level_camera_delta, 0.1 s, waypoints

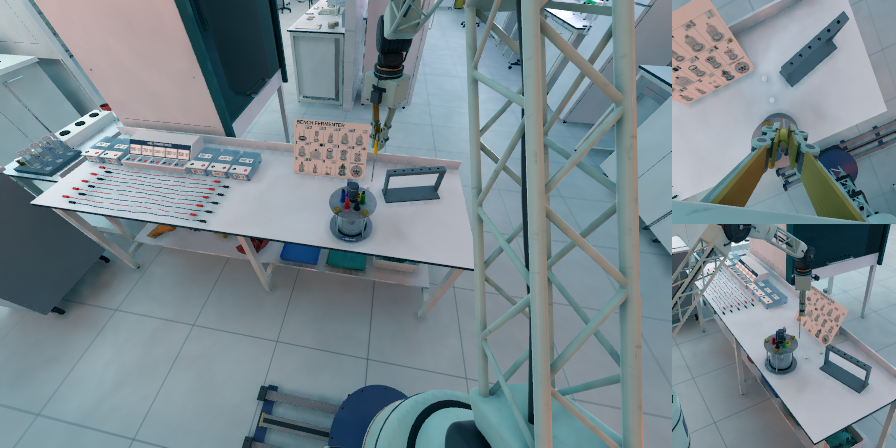R 163 530 835, 1 100 2, 74 0 -68, 14. Base. Camera 945, 0 78 63, 100 0 0

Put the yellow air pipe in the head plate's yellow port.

R460509472498499501486 B500500500
